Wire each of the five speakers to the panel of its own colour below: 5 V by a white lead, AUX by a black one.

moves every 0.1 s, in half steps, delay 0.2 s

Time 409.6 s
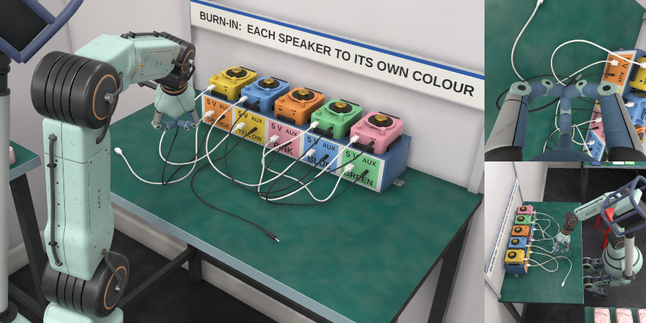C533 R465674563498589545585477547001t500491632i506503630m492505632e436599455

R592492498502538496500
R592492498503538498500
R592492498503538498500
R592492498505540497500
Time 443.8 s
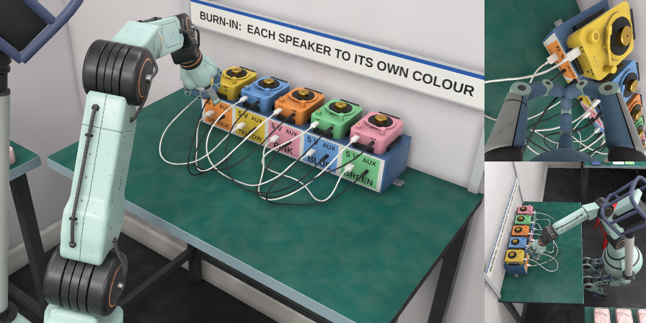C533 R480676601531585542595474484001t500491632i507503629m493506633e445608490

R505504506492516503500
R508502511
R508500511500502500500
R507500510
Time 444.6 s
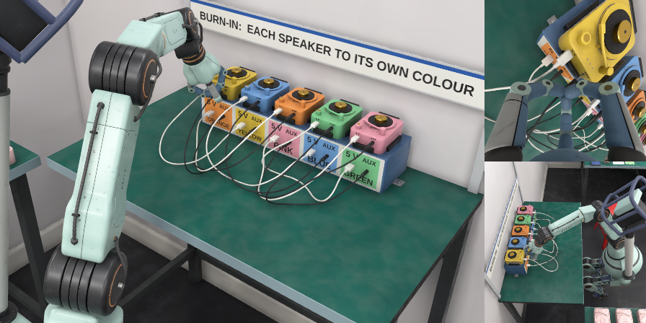C533 R482676604532588536594475475001t500491632i507503629m493506633e446612496

R505502506
R503500505
R502500503
hold
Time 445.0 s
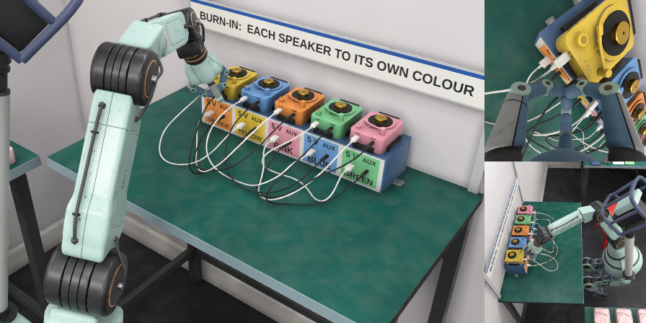C533 R483676605532588536594475476001t500491632i507503629m493506633e446612497

hold
hold
hold
hold
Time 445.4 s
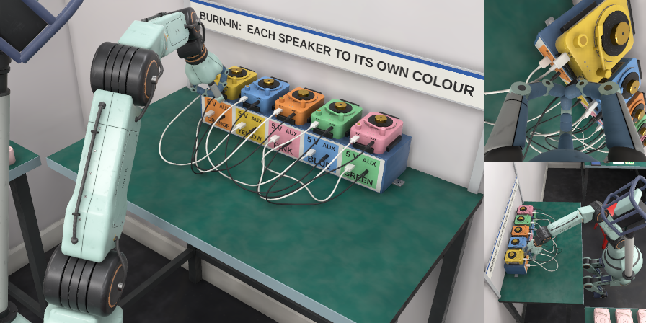C533 R483676605532588536594475475001t500491632i507503629m493506633e446613497

R501500502506500495500
R501500502511500492500t500509495i494497496m511492491
R502500503511500492500t500513491i489494491m516489485
R506500508508500494500t500509494i493496495m512491490
R507500510505500497500t500510493i491495494m514490488
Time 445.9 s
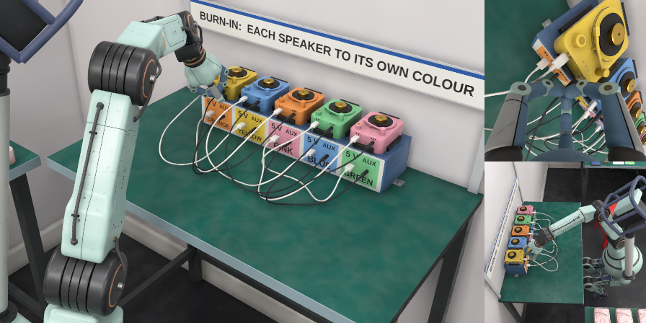C533 R483676605536584541593473474001t500492632i506503629m493506633e445611495

R508500511t500512492i490494492m515489486
R509500513t500513490i488494490m517488484
R512502513
R512502513
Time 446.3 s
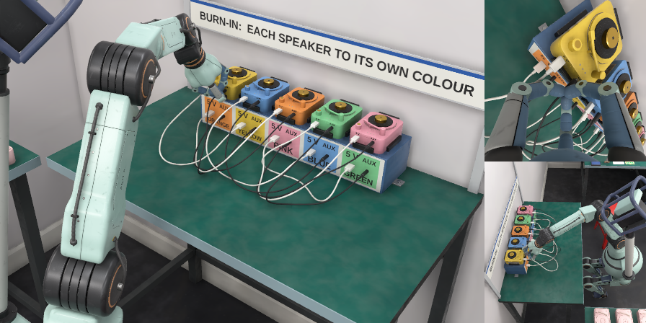C533 R484676607538582543592472473000t500492632i506503629m493506633e445611495

R514502517t500513491
hold
hold
hold
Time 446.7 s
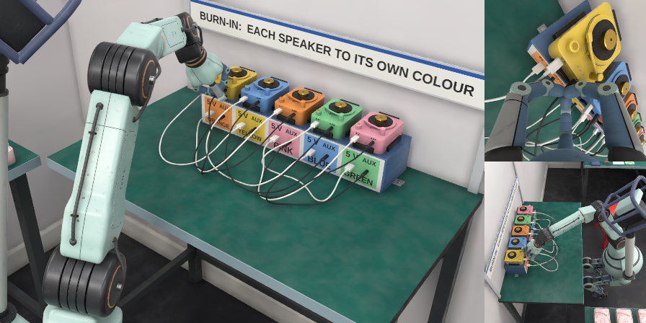C533 R485676607537582543592472473000t500491632i505503629m492506633e446612496

hold
hold
hold
hold
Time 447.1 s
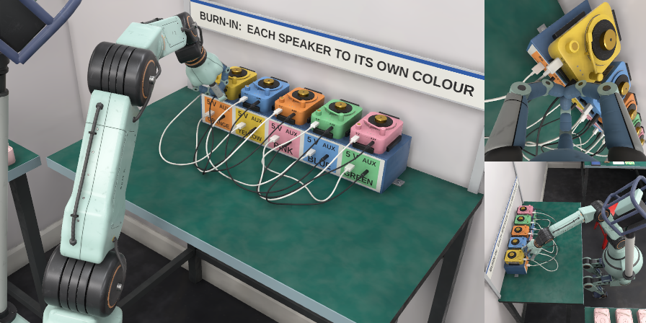C533 R485676607537582543592472473000t500491632i505503629m492505633e446612496

hold
hold
R509504509
R503504500t500511493i492496494m515490488
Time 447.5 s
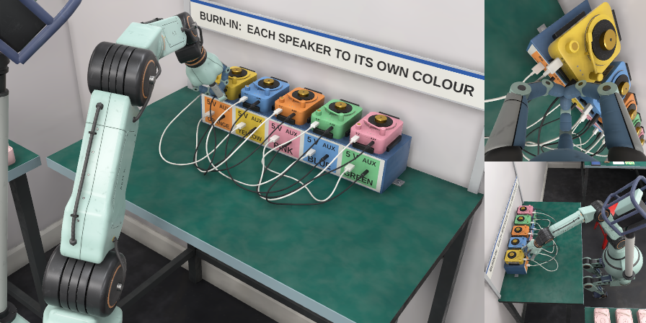C533 R485676607537582543592472473000t500491632i505503629m492505633e446612496

R500504497t500509495i494497496m512492491
R497502495t500508496i496498497m510493492
R497502495t500507496i497499498m509493493
Rt500505497i498499499m507494495
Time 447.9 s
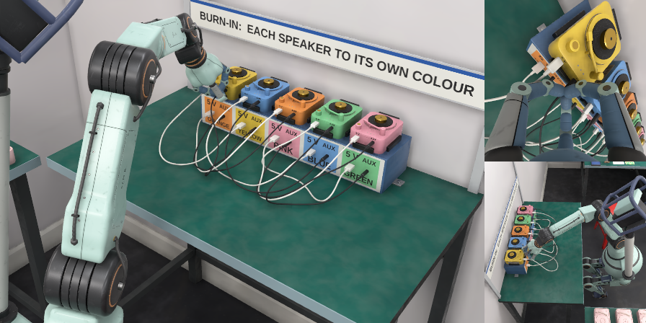C533 R484676607538582543592472473000t500492632i506503630m493506633e445611495

Ri499500500m505494496
Ri499500499
Rt500505497m505494495
R498502497t500503498i499500500m503496496
R495500494t500497499i503502501m498499498
R491492487t500493500i506504502m493501499
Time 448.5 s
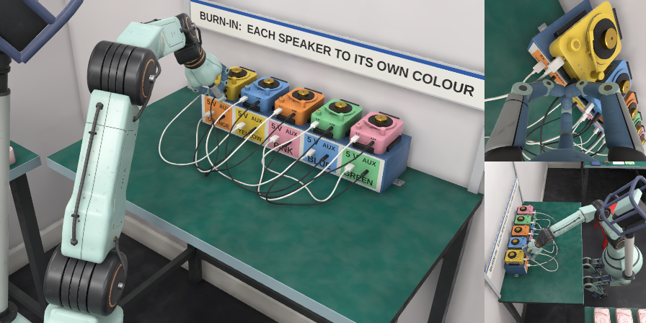C533 R484676606538582543592472473001t500492633i507504630m494507633e445611494

R487480482
R481464474498500501500t500493501i506504502m493503501
R473452463t500495500i505503501m494503500
R459454446495498503500t500492500i507504500m492504500
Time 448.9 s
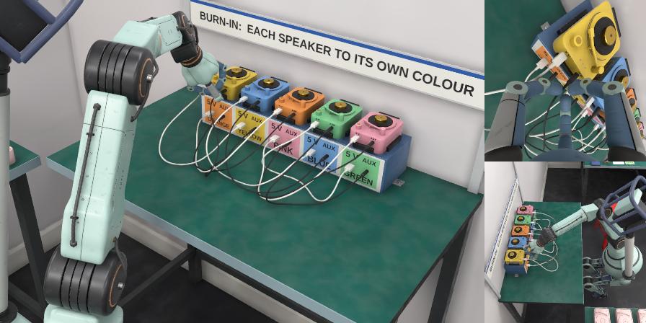C533 R481672602537582543592472473014t500485633i513507632m488507632e444609490

R446462428492496506500t500496500i504502500m495502500
R442472419490494507500t500489500i510506500m490506500
R442478419490494507500t500496500i504503500m496503500
R441482422489494508500t500489503i512507505m489507505
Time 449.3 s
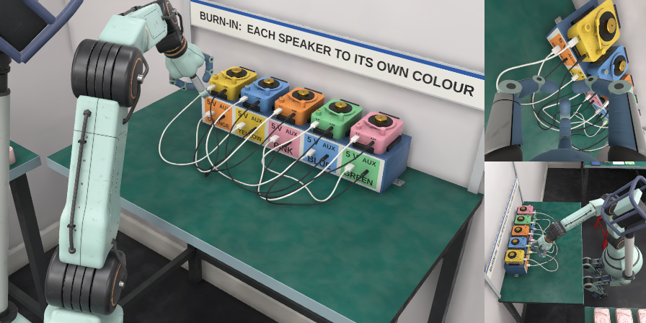C533 R470663588534585540594474477029t500477633i519511632m480511633e442603476

R445484426489494508500t500495502i503502500m497502500
R458488444492496506500t500492504i510505507m490505507
R470492462494498505500t500492505
R487498482m494503505
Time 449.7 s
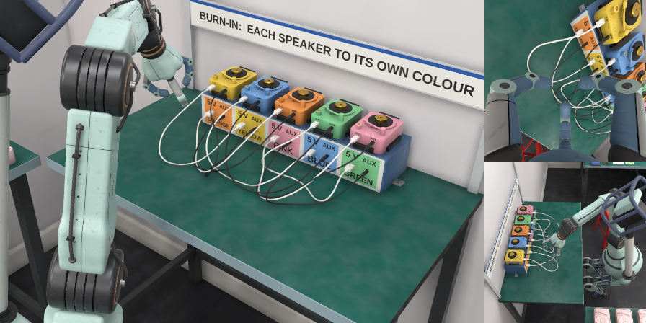C533 R459659573528589536596477482048t500468635i527516635m473516635e442601463

R497500495
Rt500499501
hold
hold
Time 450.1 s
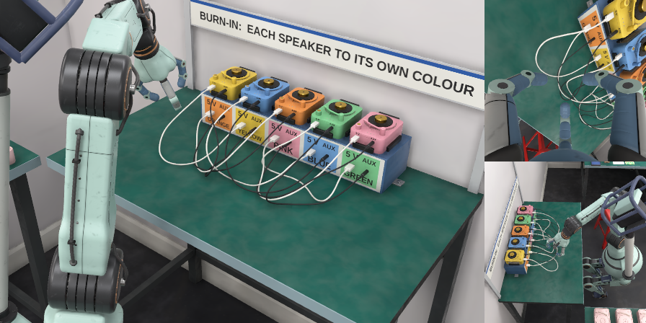C533 R457659570527590534596478483060t500461640i533519640m467519640e442600461

hold
hold
hold
hold
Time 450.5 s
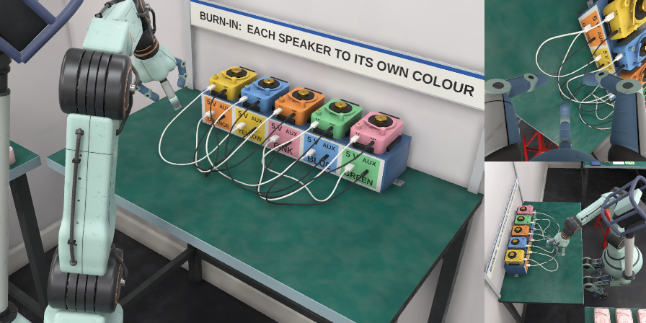C533 R457659570527590534596478483060t500462640i533519640m467519640e442600461

hold
hold
hold
hold
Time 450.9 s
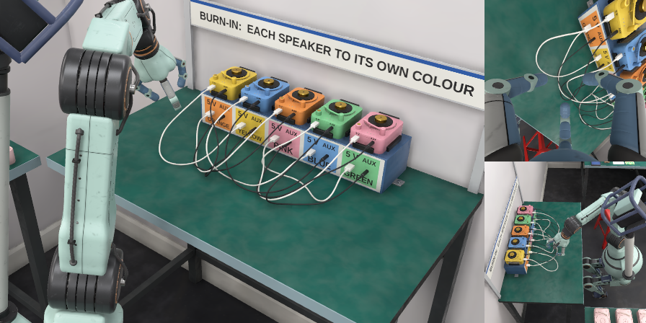C533 R457659570527590534596478483060t500462640i533519640m467519640e442600461

hold
hold
hold
hold
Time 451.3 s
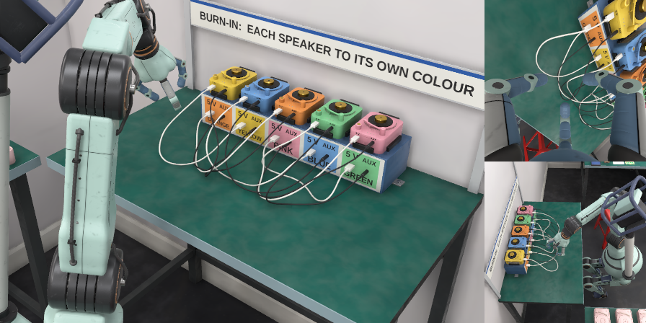C533 R457659570527590534596478483060t500462640i533519640m467519640e442600461

done
